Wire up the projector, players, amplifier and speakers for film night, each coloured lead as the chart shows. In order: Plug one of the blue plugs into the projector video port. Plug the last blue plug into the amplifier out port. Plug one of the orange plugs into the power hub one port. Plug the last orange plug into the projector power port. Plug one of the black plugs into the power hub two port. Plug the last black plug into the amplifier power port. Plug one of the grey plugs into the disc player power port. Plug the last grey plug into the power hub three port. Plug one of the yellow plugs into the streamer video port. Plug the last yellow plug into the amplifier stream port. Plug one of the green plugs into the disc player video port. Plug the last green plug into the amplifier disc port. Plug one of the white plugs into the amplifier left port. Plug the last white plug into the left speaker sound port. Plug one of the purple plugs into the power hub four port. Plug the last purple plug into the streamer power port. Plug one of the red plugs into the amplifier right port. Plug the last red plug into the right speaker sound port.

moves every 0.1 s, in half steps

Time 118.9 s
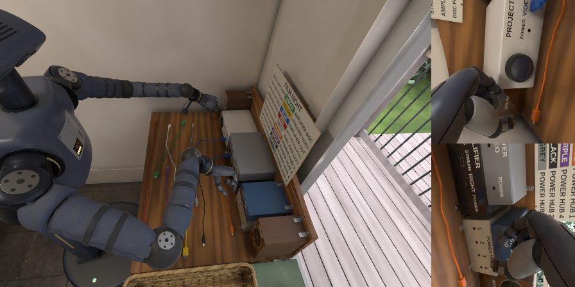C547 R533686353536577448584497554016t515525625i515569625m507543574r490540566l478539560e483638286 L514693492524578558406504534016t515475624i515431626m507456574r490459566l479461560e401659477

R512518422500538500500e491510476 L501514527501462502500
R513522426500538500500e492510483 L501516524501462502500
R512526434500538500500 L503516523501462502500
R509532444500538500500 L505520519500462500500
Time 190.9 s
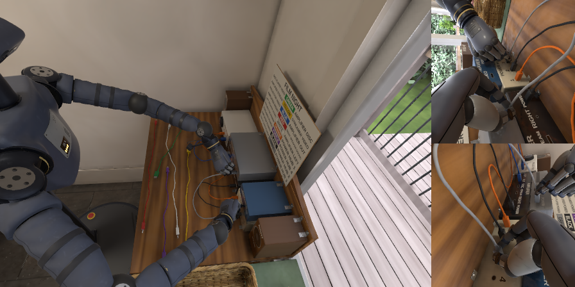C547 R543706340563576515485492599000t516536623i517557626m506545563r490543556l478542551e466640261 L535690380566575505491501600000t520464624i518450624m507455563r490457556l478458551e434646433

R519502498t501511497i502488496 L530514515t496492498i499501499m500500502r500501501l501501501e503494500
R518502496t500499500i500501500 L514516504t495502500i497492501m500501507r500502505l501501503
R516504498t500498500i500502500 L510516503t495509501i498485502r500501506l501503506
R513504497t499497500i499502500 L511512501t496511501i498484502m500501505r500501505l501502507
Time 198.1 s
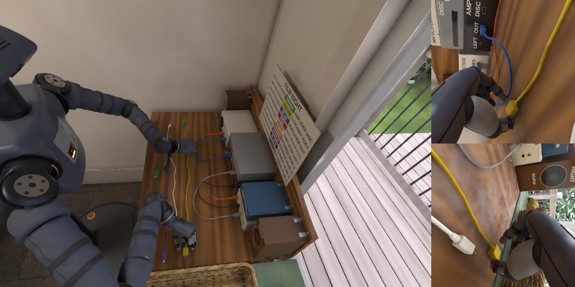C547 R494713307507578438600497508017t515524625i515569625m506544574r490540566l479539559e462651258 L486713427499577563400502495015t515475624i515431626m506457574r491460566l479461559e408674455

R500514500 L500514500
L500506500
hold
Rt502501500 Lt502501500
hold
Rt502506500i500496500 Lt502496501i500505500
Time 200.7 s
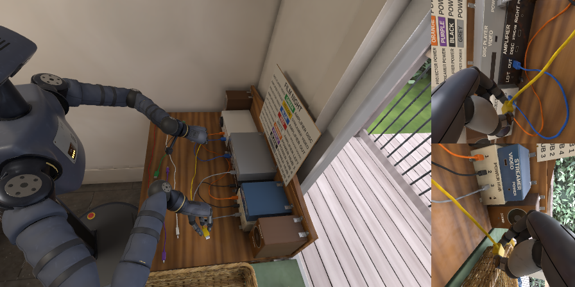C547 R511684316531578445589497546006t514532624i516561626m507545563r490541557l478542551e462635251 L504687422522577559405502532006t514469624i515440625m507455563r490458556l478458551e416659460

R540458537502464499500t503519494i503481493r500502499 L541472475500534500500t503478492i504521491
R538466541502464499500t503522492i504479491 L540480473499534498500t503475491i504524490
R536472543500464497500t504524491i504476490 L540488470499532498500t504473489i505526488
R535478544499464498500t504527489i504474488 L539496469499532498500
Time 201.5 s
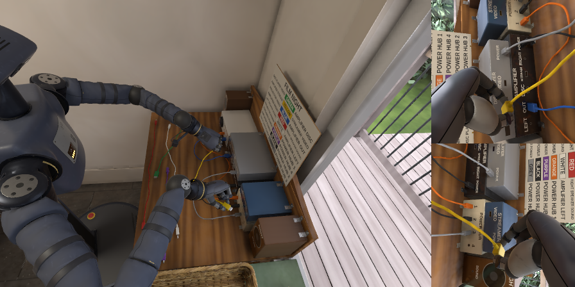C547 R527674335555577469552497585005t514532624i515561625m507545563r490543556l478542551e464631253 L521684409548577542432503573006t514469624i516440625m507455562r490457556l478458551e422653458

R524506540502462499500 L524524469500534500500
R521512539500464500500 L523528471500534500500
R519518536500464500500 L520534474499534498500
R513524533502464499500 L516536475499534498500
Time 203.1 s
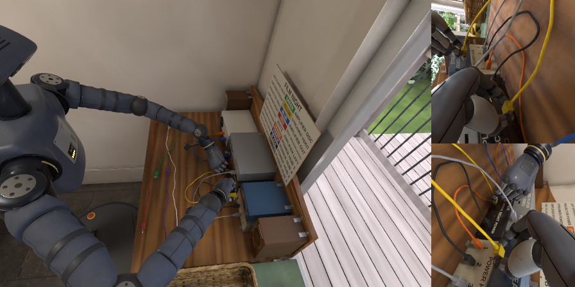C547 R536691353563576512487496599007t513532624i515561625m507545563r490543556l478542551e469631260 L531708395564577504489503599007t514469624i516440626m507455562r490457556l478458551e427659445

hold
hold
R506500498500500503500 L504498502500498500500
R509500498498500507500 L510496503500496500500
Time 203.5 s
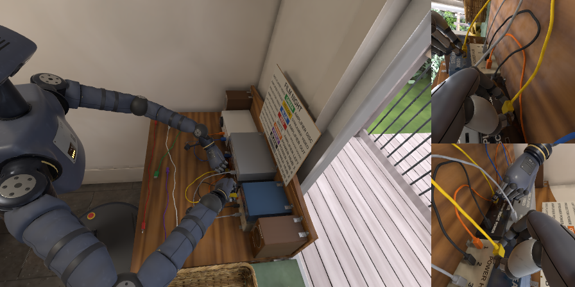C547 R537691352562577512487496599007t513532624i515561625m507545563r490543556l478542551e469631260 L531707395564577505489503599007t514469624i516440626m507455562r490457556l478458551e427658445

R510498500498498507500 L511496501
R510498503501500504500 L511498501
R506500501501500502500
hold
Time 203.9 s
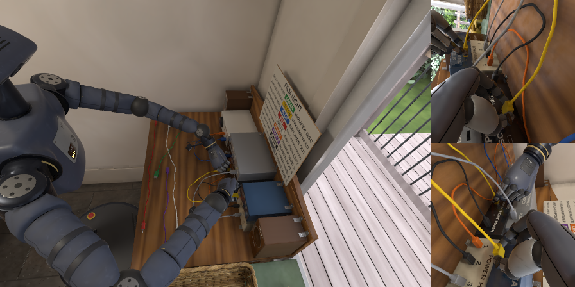C547 R538691353560579512486496599007t513532624i515561625m507545563r490543556l478542551e470632261 L533707395564577505488503599007t514469624i516440626m507455562r490457556l478458551e428658443

hold
hold
R503498500 L503498500500500503500
R506498501 L506498501499500506500
R507498502 L507498499
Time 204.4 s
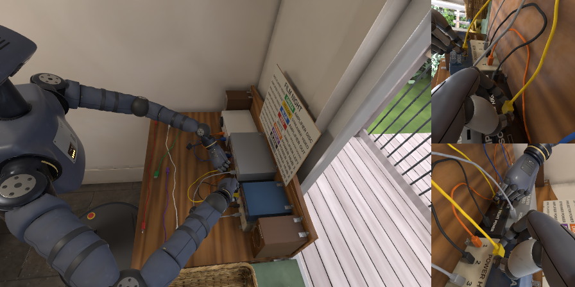C547 R539691353560579512486496599007t513532624i515561625m507545563r490543556l478542551e470632262 L533707396562578505488503599007t514469624i516440626m507455562r490457556l478458551e429657442

R507500502 L507500499
R508500501 L510500503
R510500500 L511500504t501486496i501514495
R510502500 Lt501483495i502517494
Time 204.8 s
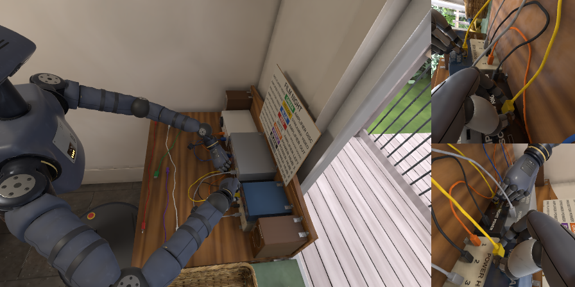C547 R540690353560579512486496599006t514532624i515561625m507545563r490543556l478542551e471632263 L535707395562578505488503599007t516469624i516440625m507455562r490457556l478458551e430657439

R507502499t502514496i502486495 Lt501481494i503519493
Rt502516495i503484494 Lt501478492i504522491
Rt502519494i503481493 Lt501476491i504524490
Rt502522493i503479492 L507502505t501473490i505526488
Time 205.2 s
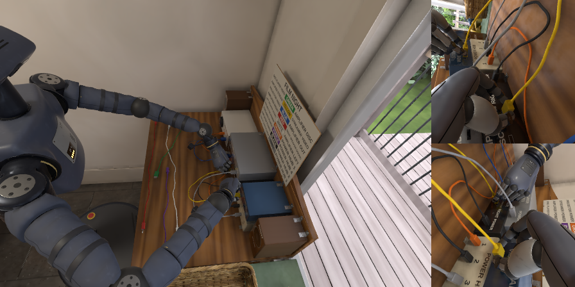C547 R540691353560579512486496599006t514532624i516561625m507545563r490543556l478542551e471632263 L535707395562578505488503599006t516469624i518440626m507455562r490457556l478458551e430657439

Rt503524491i504477490 Lt501474490i503527488
Rt503527490i505474489
Lt503474490i503526488
hold
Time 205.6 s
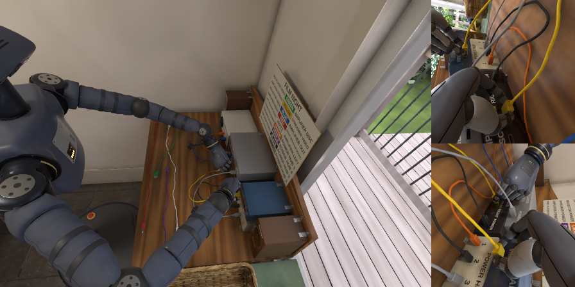C547 R540691353560579512486496599006t514532624i515561625m507545563r490543556l478542551e471632263 L535707396562578505488503599006t515469624i516440625m507455562r490457556l478458551e430657439

Rt504532486i506468484 L508500504t504467486i506532484
R510502500t504535483i507466481 L510500503t505464483i506535481
R513502500t504536483i507465481 L512502503
R516502500 L515504506
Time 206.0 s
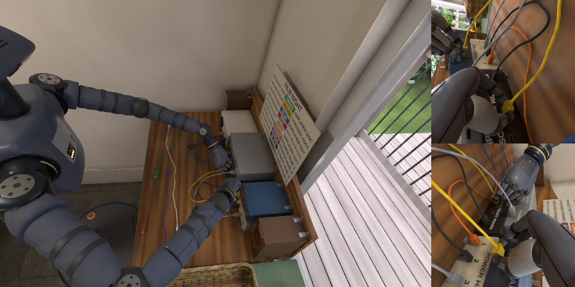C547 R540690353560579512486496599005t514533624i516561625m507545563r490543556l478542551e471633263 L535707395562578505488503599005t516468624i516440625m507455562r490457556l478458551e431657438

R518504501 L518504506t503464483
R520504499 L519504508502498499500
R522504498 L519504508
hold
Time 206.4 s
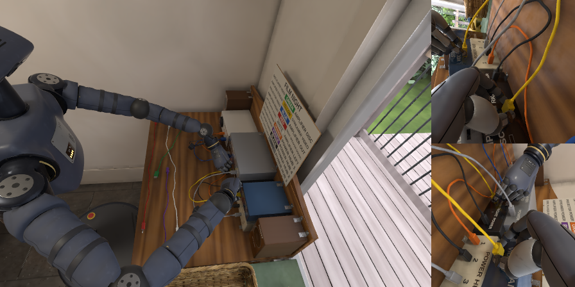C547 R541690353560579512486496599005t514533624i516561625m507545563r490543556l478542551e471633264 L535707395562578505488503599005t517468624i516440625m507455562r490457556l478458551e431656437

hold
L517506509504498499500
L516504510510498500500
L516504508513498500500
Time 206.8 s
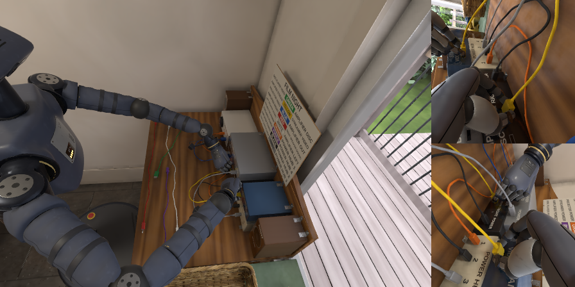C547 R541690353560579512486496599005t514533624i516561625m507545563r490543556l478542551e471633264 L535707395562578508488500599005t517468624i516440625m507455562r490457556l478458551e432655437

L516504508510498500500
L516504510499498498500
L516504513485498497500
L515506516478498497500
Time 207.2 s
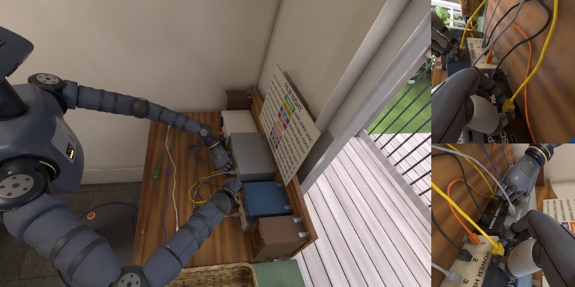C547 R541690353560579512486496599005t514533624i516561625m507545563r490543556l478542551e472633264 L536707395562578507488501599005t517468624i516440625m507455562r490457556l478458551e432656437

L515506516479498496500
L517506512
L517506509503498498500
L516506508510498500500e510482500
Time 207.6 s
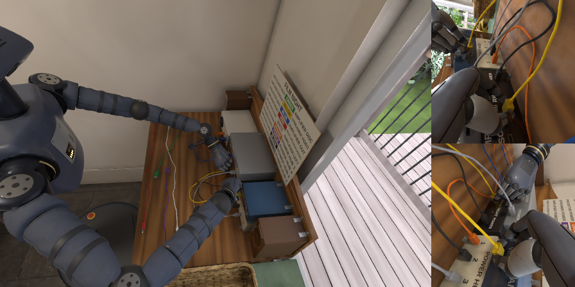C547 R541690353560579512486496599005t514533624i516561625m507545563r490543556l478542551e472633264 L536707396563578501488509599005t517467624i516439626m507455562r490457556l478458551e431658437

L517506509513498500500e512480498
hold
hold
L516504510
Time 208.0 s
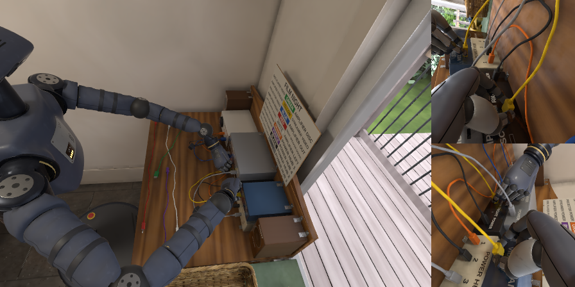C547 R541690353560579512486496599005t514533624i516561625m507545563r490543556l478542551e472633264 L536707395562578505488504599005t517467624i516439626m507455562r490457556l478458551e431656437

hold
hold
hold
R508502501t503528489i504473488 L508502504t502473489i505528487
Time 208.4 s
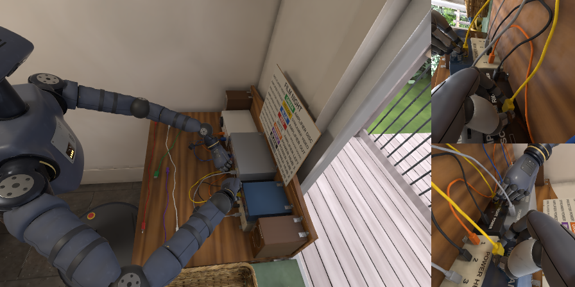C547 R541690353560579512486496599005t514533624i516561625m507545563r490543556l478542551e472633264 L536707395562578505488504599005t517467624i516439626m507455562r490457556l478458551e431656437

R501500502t501510497i501490497 L502498499t500490497i501510497
R500500503t500499500i500501500e500488497 L502500499t500501500i500499500
R498500501t500498500i499502500 L500500500500500500500t500502500i500498500
R490500497t500497500i500503500 L492500499t500503500i500497500
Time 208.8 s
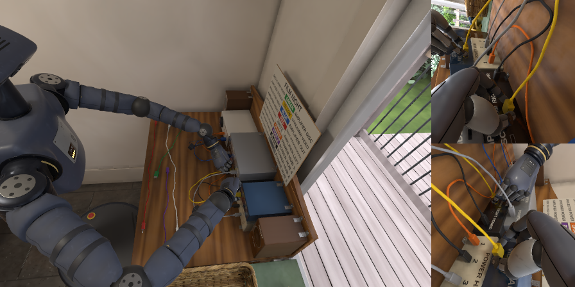C547 R541690353560579512486496599009t514530624i516563625m507545563r490543556l478542551e471631263 L535706395562578505487503599009t517470624i516437626m507455562r490457556l478458551e431656440

R481502495t500497500i500504500 L480502498t500503500i500497500
R473502496t500495500i499505500m500499505r500498504l501498502 L472504497t499505500i500495500m500501505r500502504l500502504
R472500497t500497500i499503500m500498507l501497503 L469502496t499503500i500497499m500501506r500501503l500501503
R480500498m500498507r500498507l500499504 L480502498t498502500m500500507r500502507l501502505
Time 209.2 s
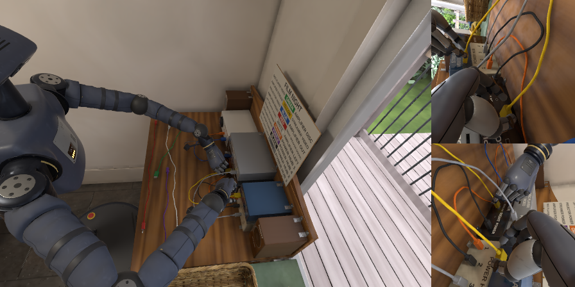C547 R535691352560579512486496599015t514526624i515568625m507544568r490541559l479539553e470631260 L530707394562578505487503599015t516474624i516432625m507456567r490458559l478459554e427657445

Rt501500500m499500506r500500504l500499503 Lm500500506r500501504l500500503
Rr500500504 Li499500500m500500505r500500504l500500503
Rm500500502l500500502 L500500500r500500502l500500502
Rt500504500i500496500m500500502r500499503l501500504 Lt500497500i500502500m500500502r500501503l501501503
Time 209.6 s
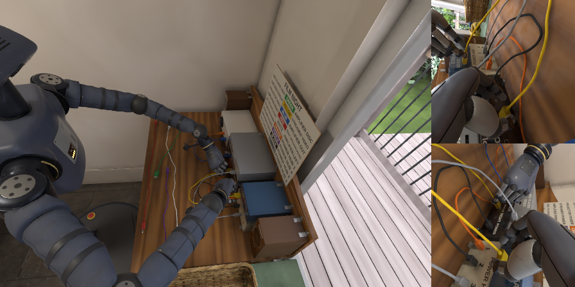C547 R535691352560579512486496599015t515526624i515568625m506543573r490541564l478539557e469631260 L530707394562578505487503599015t515474624i515432625m507456573r490459564l478460558e427657446

R498502501t500511500i501489500 L500502500t500489500i501511500
R498504501t501509498i501491498m500501500r500500501l501500501 L500504497
R500506500t500502500i500497500m500500501l500500501 L500506497t500497499i500503499
R500506500t500503500i500497500 L502506499t501486495i502514495m500500498r500499498l500500498
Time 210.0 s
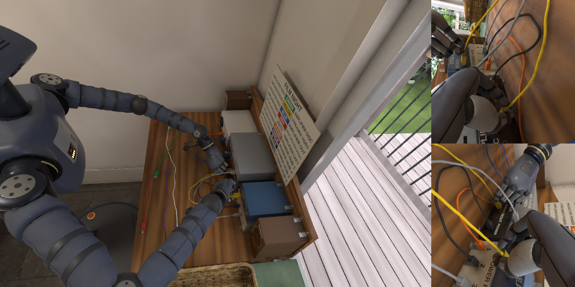C547 R535692352560579512486496599003t515534624i516560625m506544574r490540566l479539559e469631260 L530708394562578505487503599001t515465623i516441624m507456574r490460566l479461559e427658445

R501502502t500501501i500499501 Lt500499500i500501500m499500500r500500501l501500500
Rt500503500i500497500 Lt501488496i502512496m500500499r500500499l500500499
Rt501510497i502489497m500500499l500500499 L501498502t501494498i501507498m500500498r500500498l500500498
R503498500t502522491i504478490m500500497r500500497l501500497 L504498505t500499500i500502500m500500497
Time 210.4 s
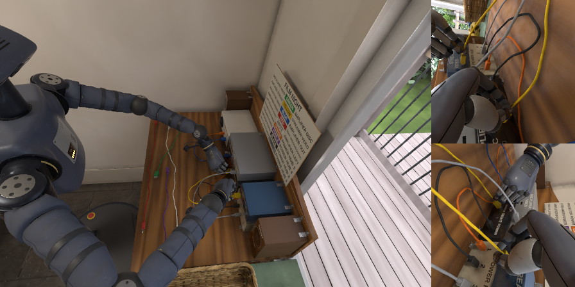C547 R535692352560579512486496599000t516538624i517554625m506543574r490541566l479539559e469631260 L530708394562578505487503599000t516458622i517448623m506456572r490460564l479461557e427658445

R506498501t500501500i500499500m500500499r500499500l501500500 L507496505t500501500r500499498l500499498
R511496501t500506498i501495498m500500498r500500499l500500499 L509494505t498504502i499495502m500500503r500500503l500500503
R513498500t501511496i502489496m500500497r500500497l500500498 L511494504t499495499i501505498m500500503r500500502l501500502
Ri502489496r500500497 Lt500483493i503517492m500500499r500500499l501500500
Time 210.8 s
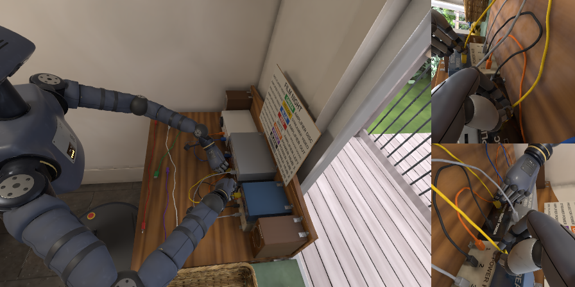C547 R536692352560579512486496599000t517539623i517554625m506544571r490540563l479539557e470631261 L531707395562578505487503599000t518459623i517448624m506456573r490460565l479461559e428658444

R510500500m500500497r500500497l501501497 Lt502475488i505524487l501500497
Rt499510497i501490496m500500497r500500497 Lt500479490i503520489m500500497r500500497
Rm500500497l501501498 L506500501t499482492i502518491m500500497r500500497l500500498
Rt499509497i501491496m500500497r500500497l500500498 Lt497504502i499496502m500500504r500500504l500500503
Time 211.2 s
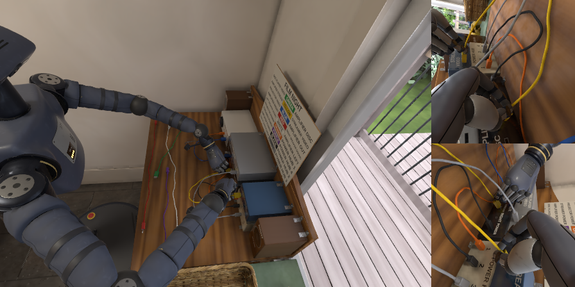C547 R536691353560579512486496599000t517539623i516554625m506544567r490540560l479540554e470631261 L531707395562578505487503599000t518458622i518449623m506456569r490460561l479461556e428657444

R503502500500500500500m500500497l500500498 L503502500500500500500t498495499i500504499m500500503r500500503l500500502
Rm500500497r500501498l500500498 Lt499487495i502512495m500500499r500499499l500499500
Ri501491497l500501498 Lt500482492i503517492r500500497l500500497
Rm500501498r499501499 Lt499483493r500500497l501500498
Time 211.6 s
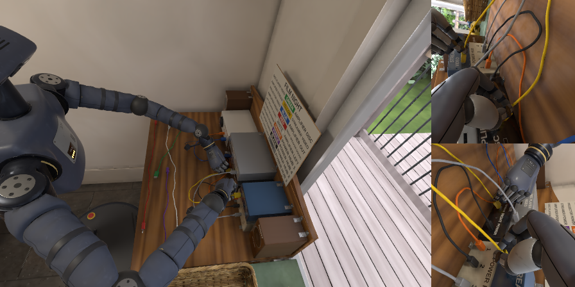C547 R536692353560579512486496599000t517539623i516555625m506544564r491541557l479541552e470631261 L531708395562578505487503599000t518458623i517448624m506456569r490459562l479460556e428658444

Lm500500497r500500497l501499498
Ri502490496r499501499l500501499 Lt500485494i503515493m500500497l501499498
R513502500 L511498504t499492497i502508497m500500497r499500497l500500498
R520502499499502498500 L518496506500500497500t498496498i501505498m500500497r499499497l500500498
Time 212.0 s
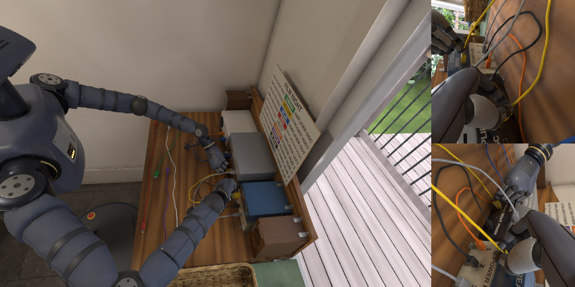C547 R536692353559580512486496599000t517539623i517554625m506545563r490542556l478542551e470632261 L531708395562579505488503599000t519458623i518448624m506456566r490459559l479460553e428658444

R522500498t499509497r500502499 L518496506t498498499i500502499m500500497l500500498
R520500499t499512496i501488495 Lt496500500i499501500m500499498l500499499
Rt499514495i502486495 Lm500499501r500499500
Lt497497499i500504499m500500501
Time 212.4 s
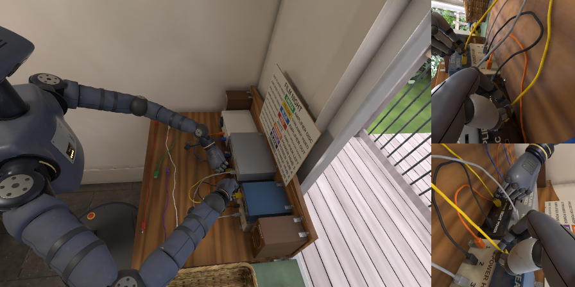C547 R537692352560579511486496599000t517539623i517554625m506545563r490543556l478542550e470632262 L531707394562578504488504599000t519459623i517447625m506455565r490458557l478459552e428658443

Lt497498500i500502499
Rt499511496i501488495 Lt496499500i500501499m500500501r500500501l500500501
Rt498509497i500490496 L513498507t496500500i499500500m500500501
R513500500t498507498i500492497 L508498504t496506501i499496501m500501503r500501502l501502502
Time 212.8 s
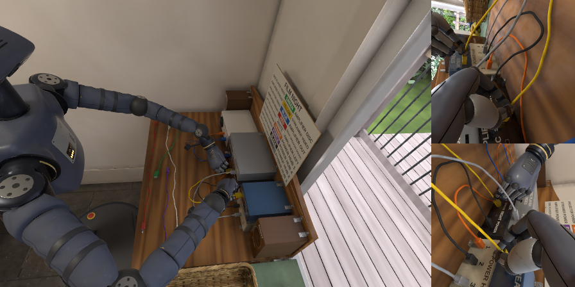C547 R537692353560579511486496599000t517539623i517554625m506545563r490543556l478542550e470632262 L531707394562578505488504599000t519458623i517446625m506456566r490458558l478459553e428658443

Rt499506498i501493497 L506500501t495513501i498489501m500501504r500503504l500501503
R514498499i501493498 L506502501t495516502i498486501m500500503r500501506l500502506
Rt499505498i501494498l500500501 L504502502t495515501i498486501m500500502r500500505
Rt499507497i501492497 L501502502t495510500i499494500m500500502l501501503
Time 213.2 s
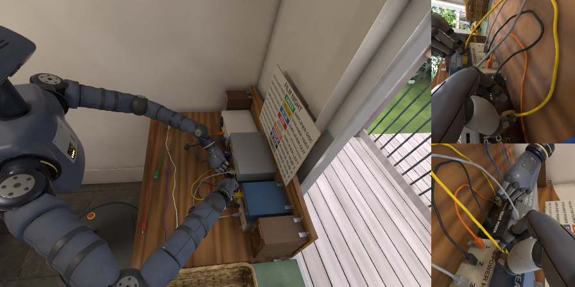C547 R538692353560580511486497599000t518540623i517555625m506545563r490543556l478542551e470632262 L531707395563578505487503599015t516474625i515432626m507456570r490460564l478461559e428658444

Rt498506498 L497504500t496506500m500500502r500500502l501500501
Rt498507498 L494504499t498503500m500500502
Rt499509497i501489496 L494504502t500498500m500500502
Rt499510497 Lt501496500i500501500m500500502
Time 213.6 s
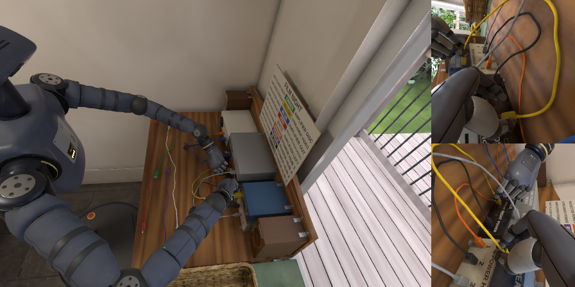C547 R538692353560580511486497599000t518541623i517554625m506545563r490544556l478542551e471632262 L530708395563578505487503599018t514477624i515431625m507457572r490460566l479461559e427658445

Lm500500502
Rt499508497i501490496 Lt501498500
Rt498506498i500492497
Rt498503499i500494498
Rt498502499i500495498r500499501
Rt498502500i500496499m500500501 L502502499
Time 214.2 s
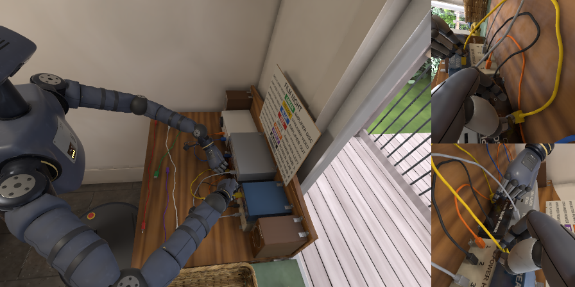C547 R538692353560580511486497599000t517540623i517554625m506545563r490543556l478542551e470632262 L530708395563578505488503599015t515474624i515432625m507457574r490460566l479461559e427658445

Rt498501500i500497499m500500502r500499502l501499502
Rt498502500i500496499m500499503r500499502
Rt498501499i500497499
Rt498500500i500498500m500500502r500499502l501500502
Rm500500502 Lt500501500i500499500
R507496499t498498501i499501500m500500502r500500502
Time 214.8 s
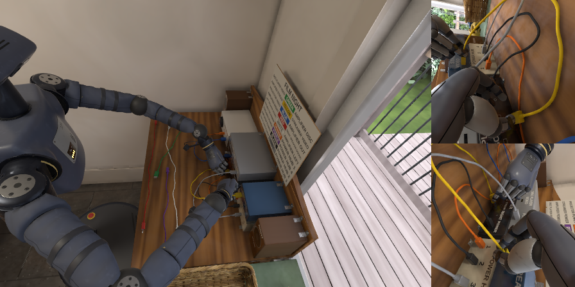C547 R538692353560580511486497599000t517540624i517554625m506544567r490541560l479541554e470632262 L530708395563578505488503599015t515474624i515432625m507457574r490460566l479461559e427658445

R503496500t498491501i499508500m500499505r500500502l501498503
Rt498487501i499513500m500500506l500499504 L502502503501506502500
Rt498486500i499513500m500500505r500500502l500499504 L505504506501516504500
Ri498512501r500500502l500500502 L507506512502526506500
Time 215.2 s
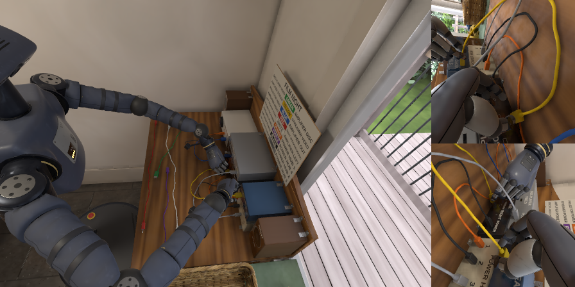C547 R538692352560579511487496599010t515528625i516565625m507544573r490541562l479539558e470631262 L530708396562578502493503600016t514475624i515431625m507457574r490460566l479461559e428658443

Rr500500502l500500502 L511508517503534508500
Rt500499500i500501500r500500502 L511514517502530506500
Ri500499500r500500502 L510518513501520504500
L506520511501510502500
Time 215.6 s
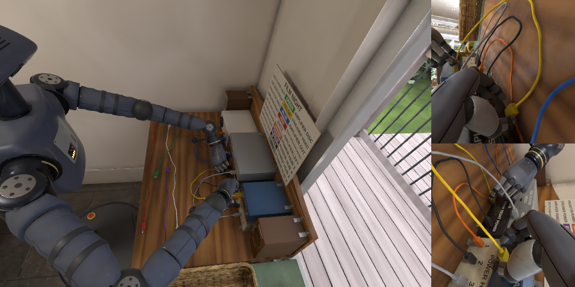C547 R538692353560579511487496599017t515525624i515569625m507544574r490541565l478539560e470632262 L532712398558581491513502599016t514475624i515431625m507457574r490460566l479461559e435653430

Ri500499500r500499501 L502514506
Rr500499501 L499510506
L500504503
hold
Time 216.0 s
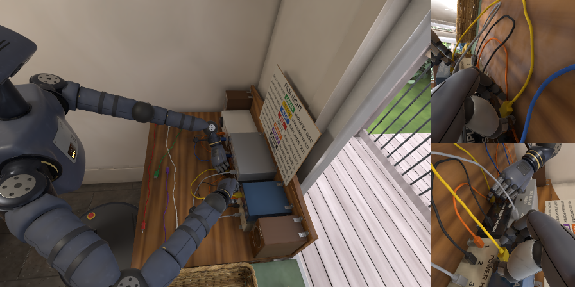C547 R538692353560579511487496599016t515525624i515569626m507544574r490540566l478539560e470632262 L533714399558581490515502599016t514475624i515431625m507457574r490460566l479461559e437651425

hold
hold
Lt500497500i500503500
Lt500494500i500505500
